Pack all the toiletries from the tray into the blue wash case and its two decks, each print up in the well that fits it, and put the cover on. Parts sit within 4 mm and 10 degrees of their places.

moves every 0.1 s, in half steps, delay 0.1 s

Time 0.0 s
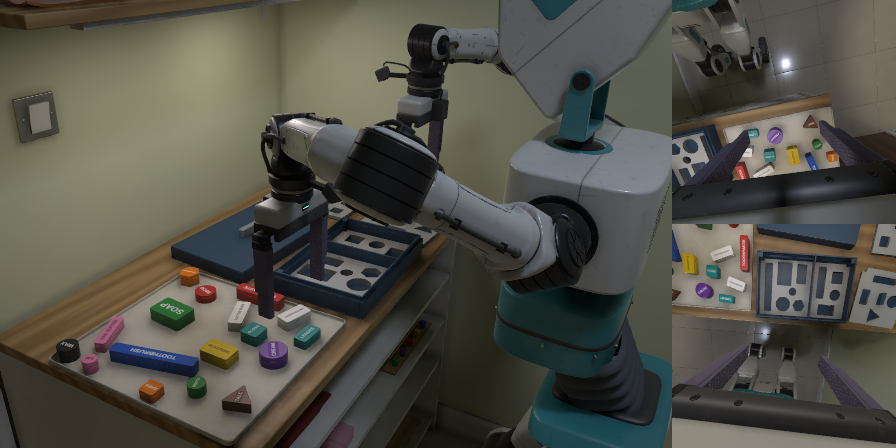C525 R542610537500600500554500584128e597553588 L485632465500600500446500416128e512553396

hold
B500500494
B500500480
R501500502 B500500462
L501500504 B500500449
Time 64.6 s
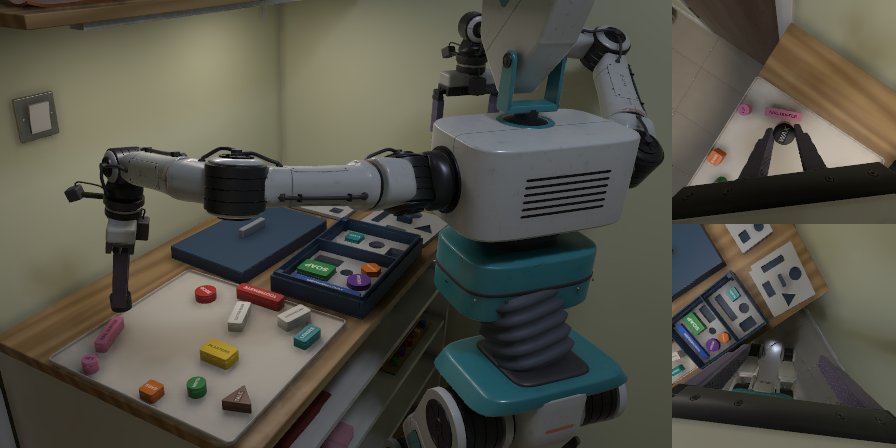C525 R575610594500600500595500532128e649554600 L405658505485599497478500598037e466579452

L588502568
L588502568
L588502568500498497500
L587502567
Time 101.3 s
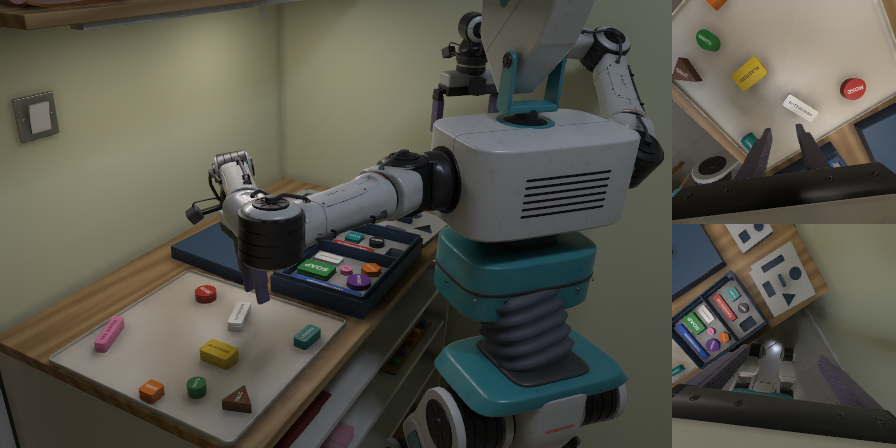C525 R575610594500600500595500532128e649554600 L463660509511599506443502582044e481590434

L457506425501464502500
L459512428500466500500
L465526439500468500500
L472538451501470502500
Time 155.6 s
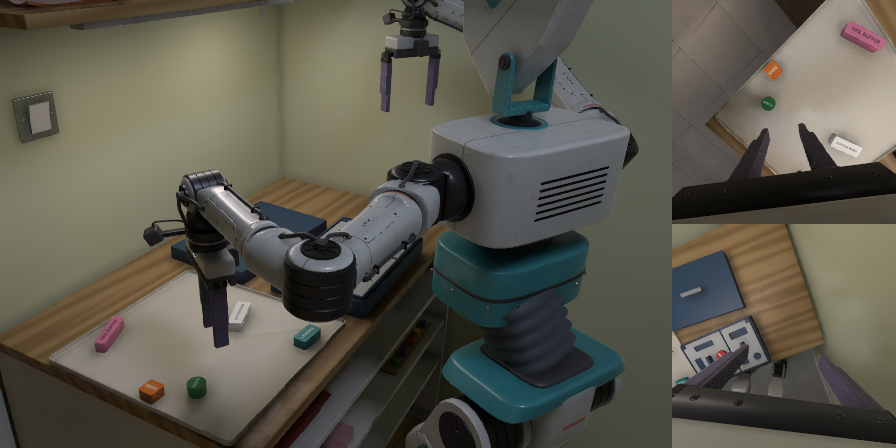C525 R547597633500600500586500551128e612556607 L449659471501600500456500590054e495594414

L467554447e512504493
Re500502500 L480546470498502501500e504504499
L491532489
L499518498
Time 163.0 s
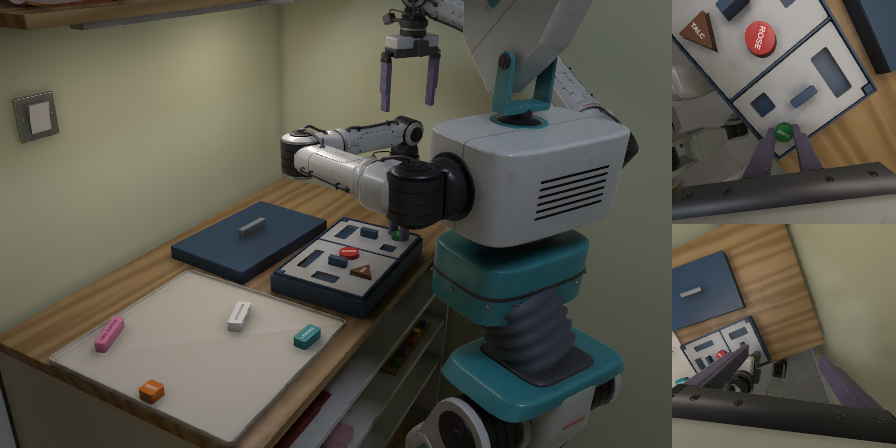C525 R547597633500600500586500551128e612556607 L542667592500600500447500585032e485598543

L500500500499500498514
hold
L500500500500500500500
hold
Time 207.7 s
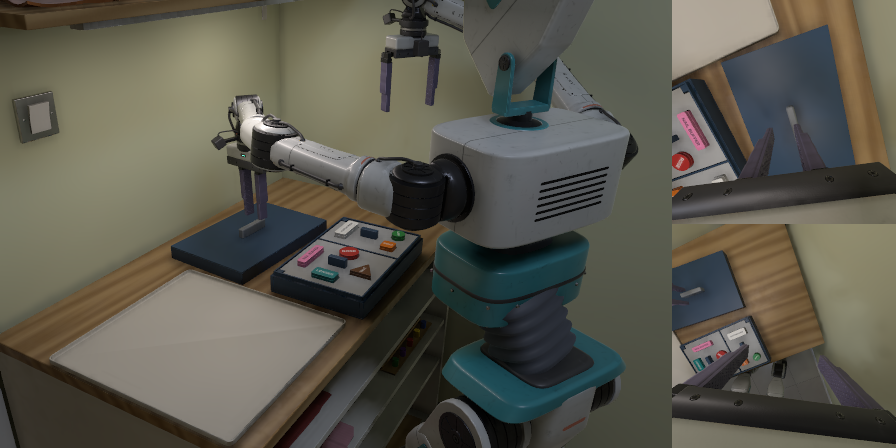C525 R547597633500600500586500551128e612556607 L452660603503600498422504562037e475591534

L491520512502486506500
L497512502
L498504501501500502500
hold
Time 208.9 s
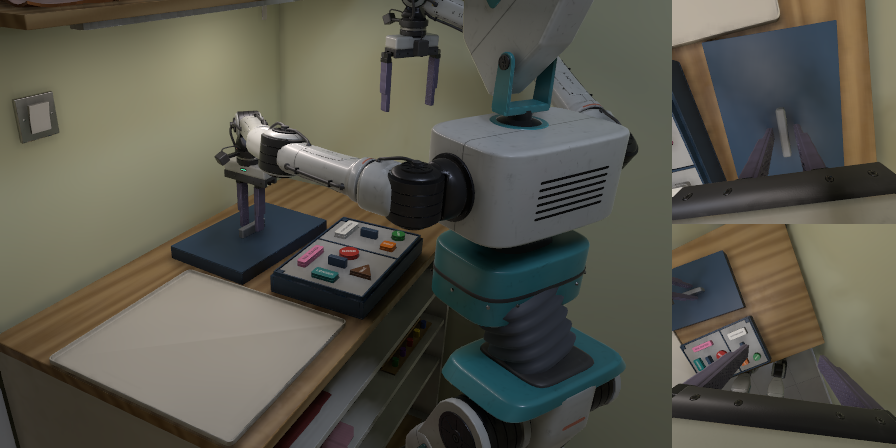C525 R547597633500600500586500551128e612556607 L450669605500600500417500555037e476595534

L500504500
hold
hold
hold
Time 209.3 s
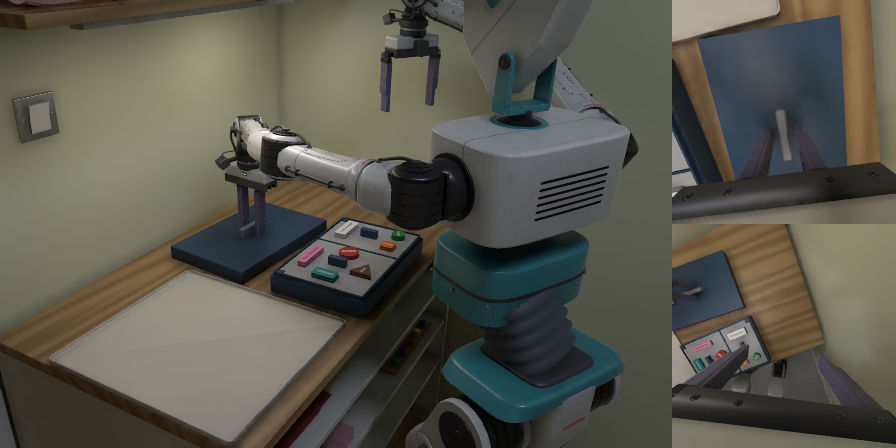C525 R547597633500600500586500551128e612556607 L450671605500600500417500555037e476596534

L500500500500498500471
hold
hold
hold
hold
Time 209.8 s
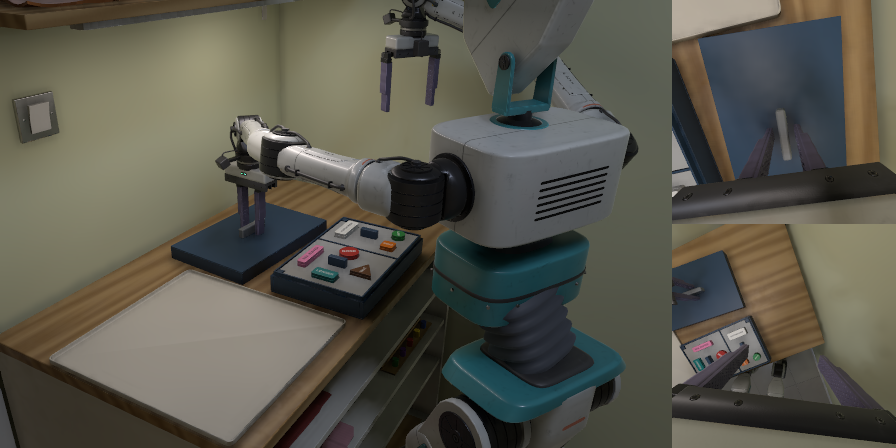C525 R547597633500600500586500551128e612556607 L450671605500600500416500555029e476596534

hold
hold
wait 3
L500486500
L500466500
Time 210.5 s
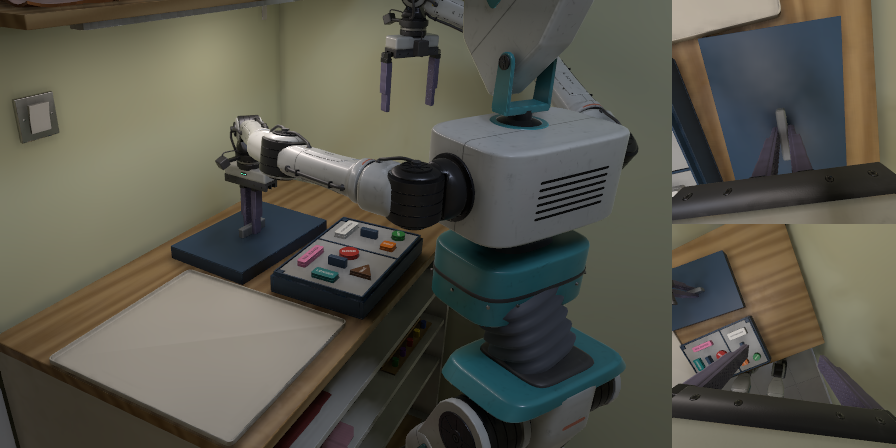C525 R547597633500600500586500551128e612556607 L451671605500600500416500555016e476596534

L500434500
L503412500
L515410493
L532422485502498499500e478452469
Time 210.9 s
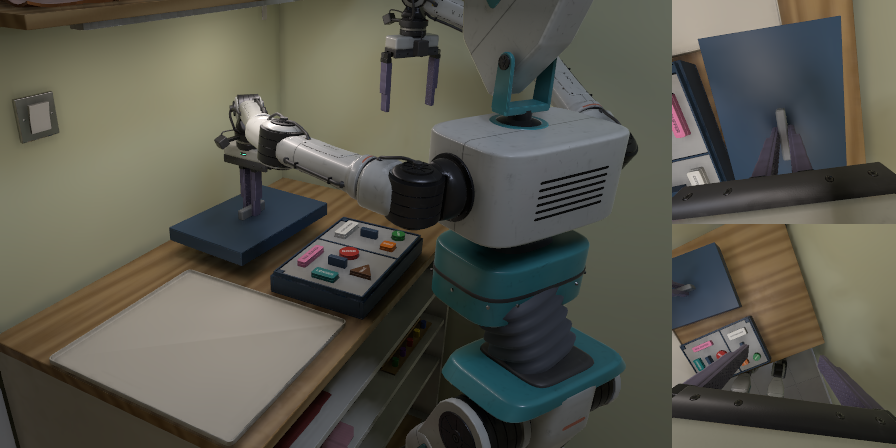C525 R547597633500600500586500551128e612556607 L452654604500600500416500554016e474588532

L556450474502496499500e468462452
L579476462499494498500e467474447
L592490456499494498500
L598496454499494498500
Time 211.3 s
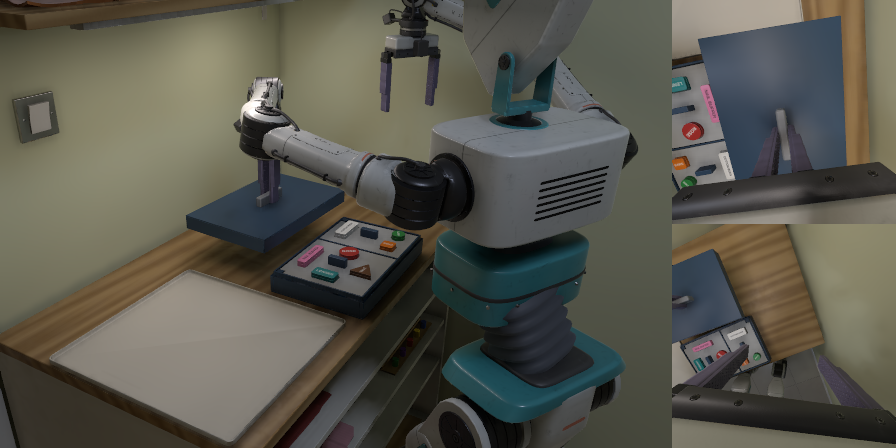C525 R547597633500600500586500551128e612556607 L468647597499600501414499551016e467581521

L597502455499496498500
L589506461499496498500
L563512474
L535518486500498497500
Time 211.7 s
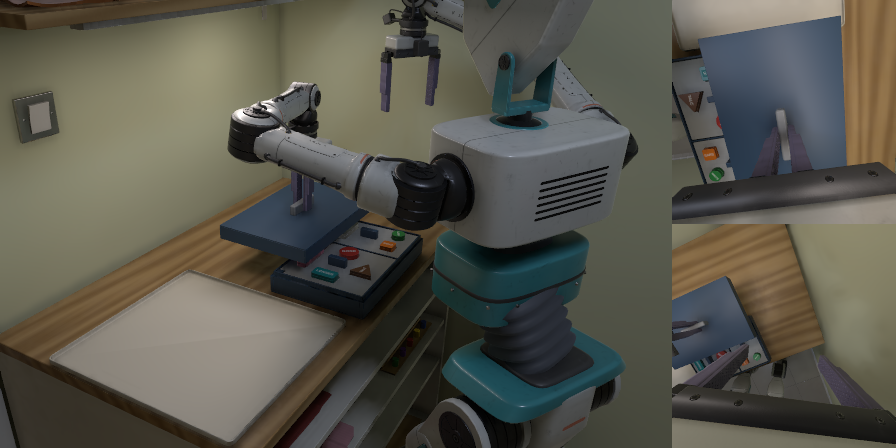C525 R547597633500600500586500551128e612556607 L485648588499600501412499548016e464581516

L514516495
hold
hold
hold
hold
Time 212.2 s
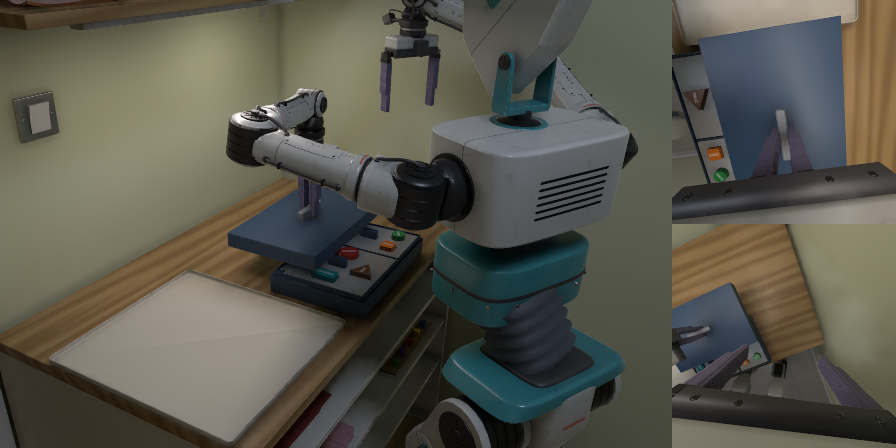C525 R547597633500600500586500551128e612556607 L487651587500600501412500547016e464582515

L509498493
L522498486e499492496
L539498475e497490490
L555498463e497492490
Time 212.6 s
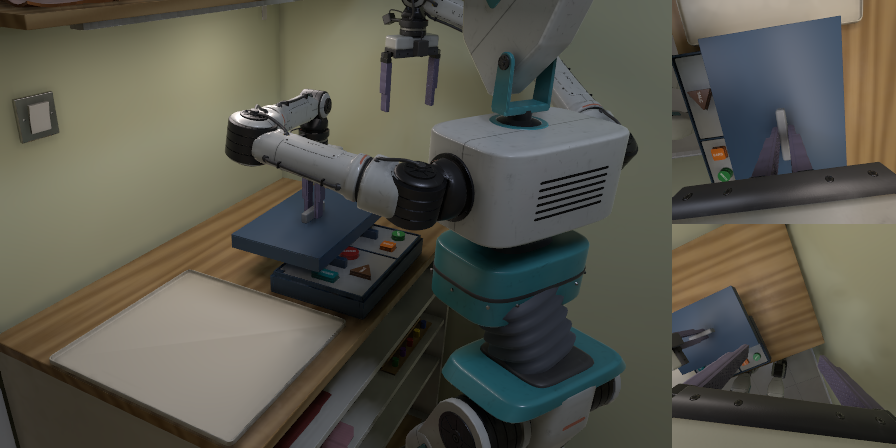C525 R547597633500600500586500551128e612556607 L491651585500600501412499547016e464581515

L567498453501500502500e495488484
L572496449501500502500
L569498452
L559500459500500500500
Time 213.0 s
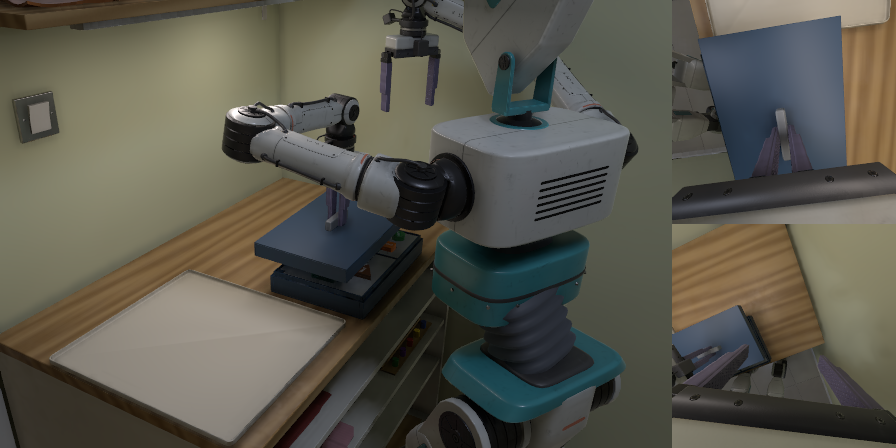C525 R547597633500600500586500551128e612556607 L505651574498600502412497547016e463579512

L541506471
L522512486
L509518495
L502522499
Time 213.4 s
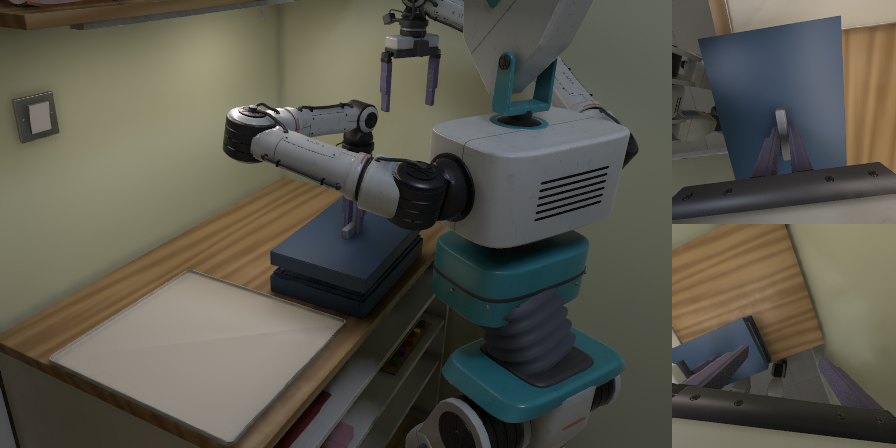C525 R547597633500600500586500551128e612556607 L513654569498600502412497547016e463580513

L500518500
L498510501501500502500
L499504508
L497500512
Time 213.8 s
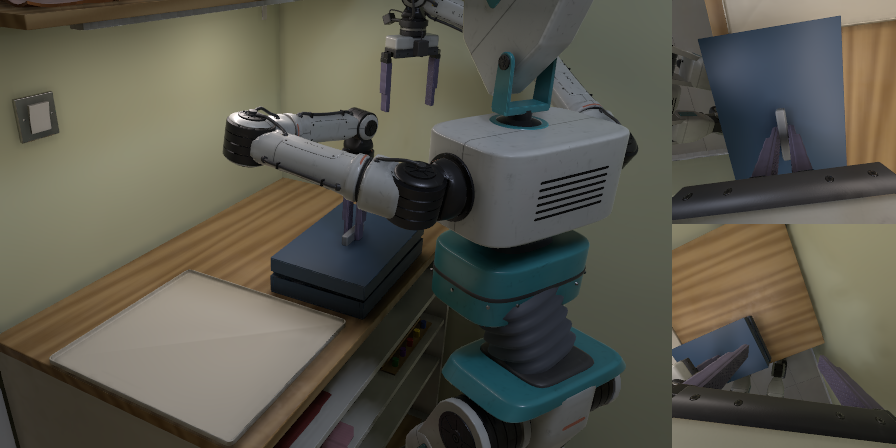C525 R547597633500600500586500551128e612556607 L513657569498600503412497547016e463581513

L497500510499500498500
L498502504
L498506501498500497500
L500510500496500498500
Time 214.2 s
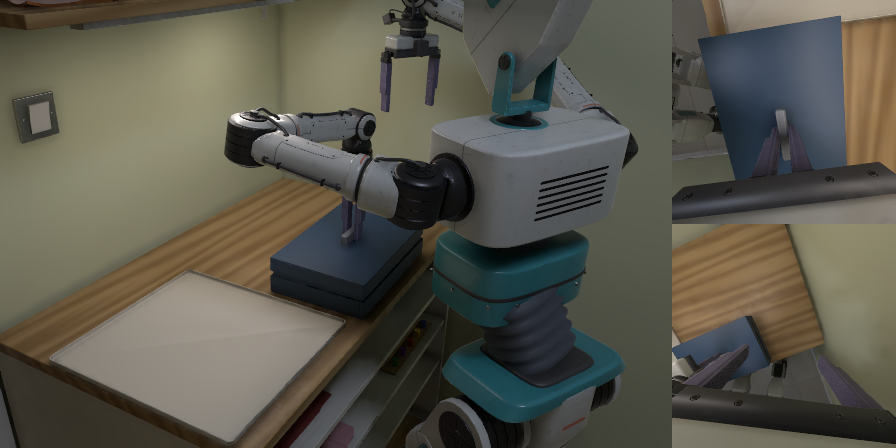C525 R547597633500600500586500551128e612556607 L512658571499600501412499547016e463582514

L499510498
L500508497
hold
hold
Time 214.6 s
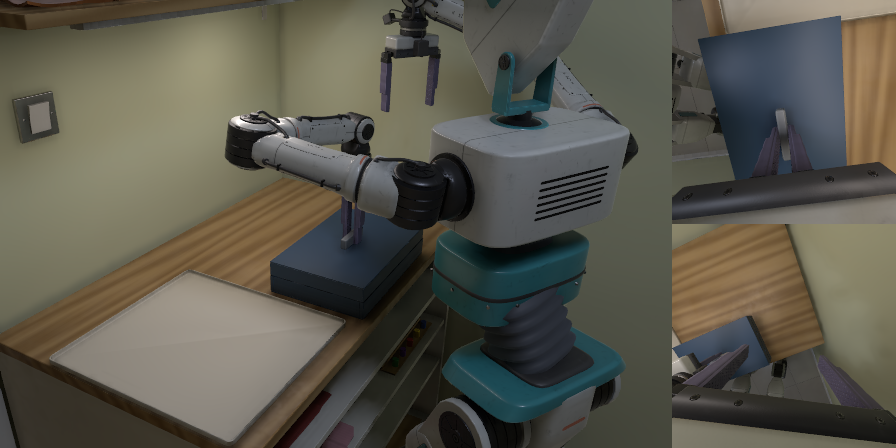C525 R547597633500600500586500551128e612556607 L512660571499600500412499547016e463583515

hold
L500500500499500498530
hold
hold
hold
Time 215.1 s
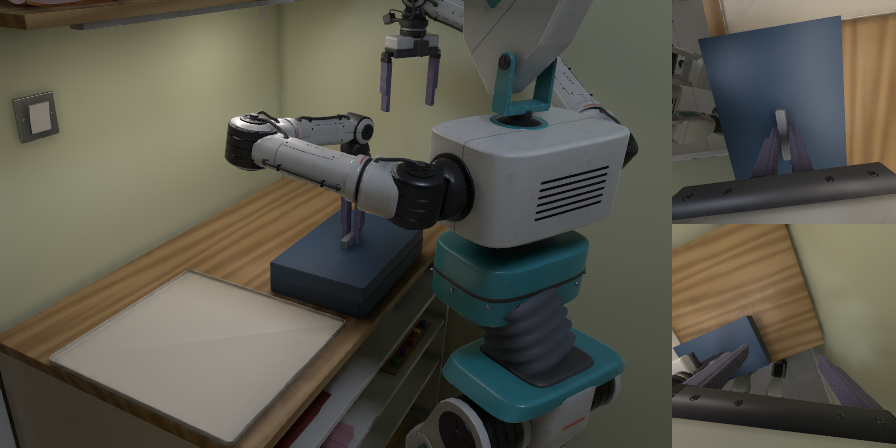C525 R547597633500600500586500551128e612556607 L512660571500600500412500547027e463584515

L500500500
hold
hold
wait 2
L500486500
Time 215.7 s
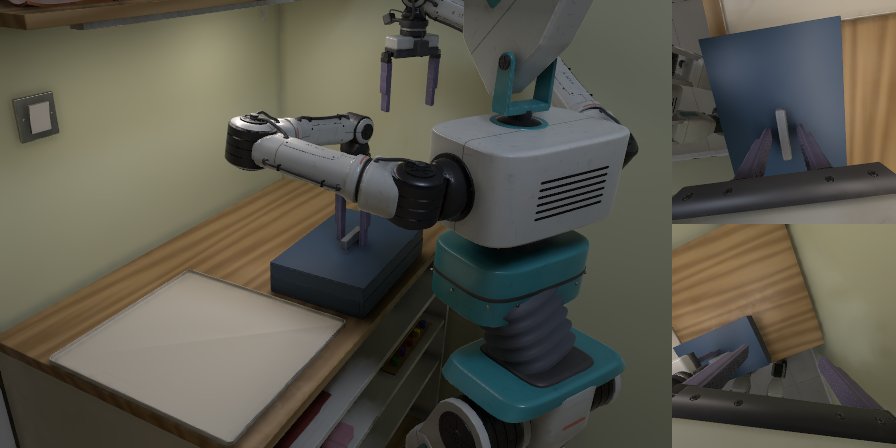C525 R547597633500600500586500551128e612556607 L512660571500600500412500547046e463584515

L500470500e503478498
L500444500
L503420498
L513406490
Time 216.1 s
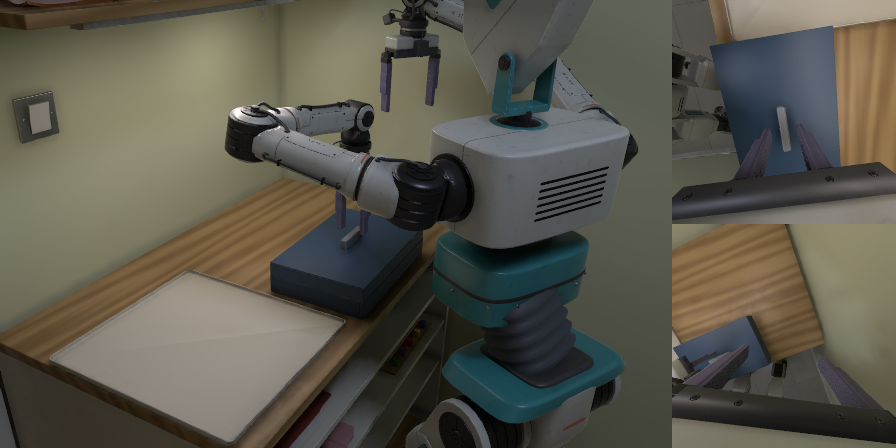C525 R547597633500600500586500551128e612556607 L513651571500600500412500547046e464580514

L522408483
L538428471
L551452461e513462500
L543474467
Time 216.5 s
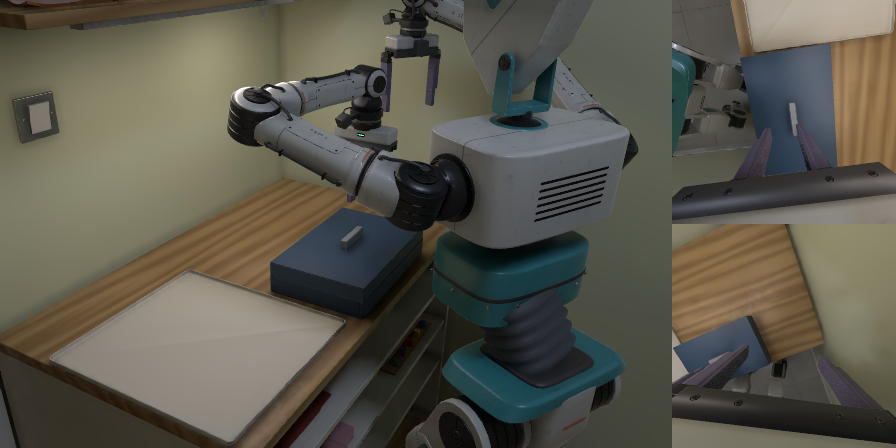C525 R547597633500600500586500551128e612556607 L519633565500600500412500547046e465571513

L527486479
L513496490
hold
L502500499
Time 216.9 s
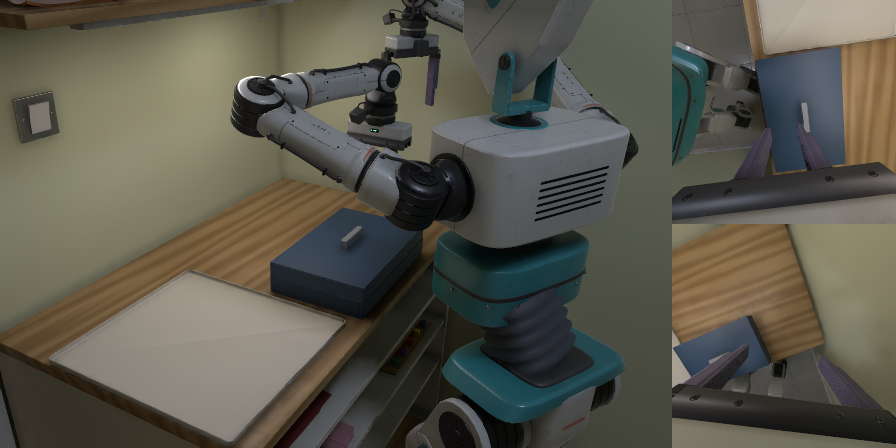C525 R547597633500600500586500551128e612556607 L524630561500600500412500547046e467567513

hold
hold
hold
hold
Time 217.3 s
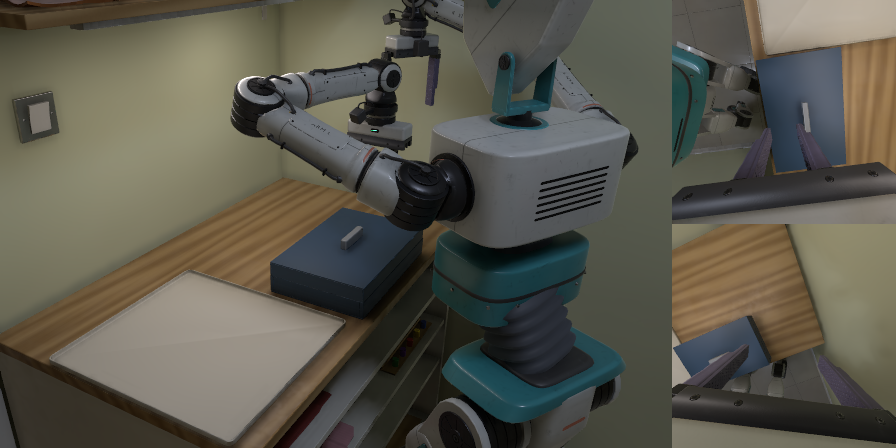C525 R547597633500600500586500551128e612556607 L524630561500600500412500547046e467567513

hold
hold
hold
hold
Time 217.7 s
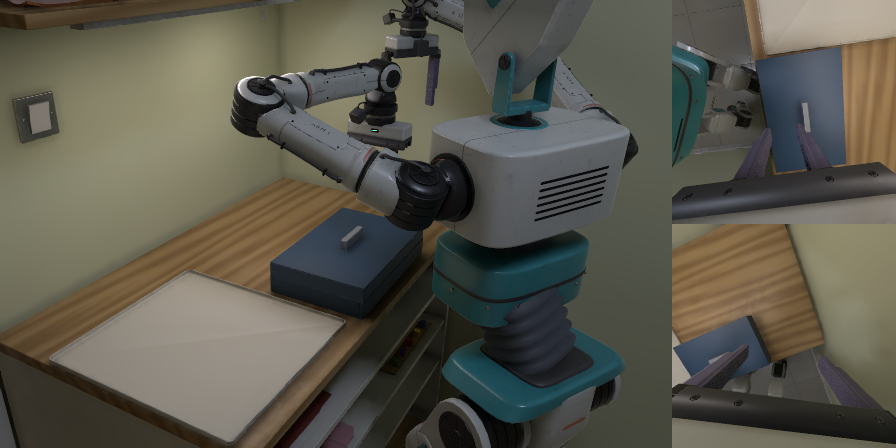C525 R547597633500600500586500551128e612556607 L524630561500600500412500547046e467567513

done
